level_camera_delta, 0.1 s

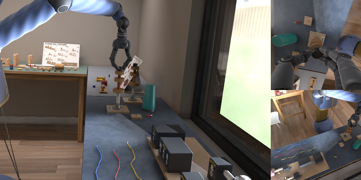R -74 247 1699, 1 100 0, -95 1 -31, 19, tips 0 -22 176, 15 20 177, -15 20 177. Base. Camera 529, 2 22 97, 100 -7 0

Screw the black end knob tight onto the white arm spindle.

R500501499500550500485t500527487i500478491m500479492 B500500500
